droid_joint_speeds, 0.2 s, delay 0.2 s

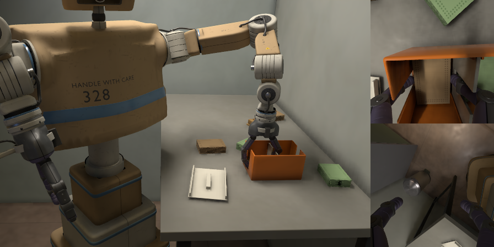R joints 118 59 -92 136 -82 5 -4, 369 -287 167, 34 14 -93, -93 15 -32, 98, tips 0 -58 146, 0 56 147. L joints 113 45 -126 108 -66 8 21, 378 337 34, 0 0 -100, 62 78 0, 58, tips 0 38 146, 0 -37 147. Torso joints 439. Base. Camera 865 -462 533, -67 64 -38, 68 73 3

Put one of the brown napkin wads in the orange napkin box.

[0.19, -0.94, -0.52, -0.38, 0.44, 0.39, -1.04, 0.33, 0.000, 0.000, 0.000, 0.000, -0.015, -0.001, 0.21, 0.03, 0.05, 0.07, -0.15, 0.15, 0.03, 0.48, 0.000, 0.000, 0.000, 0.000, 0.000, 0.000, -0.004, 0.000, 0.000, 0.00]
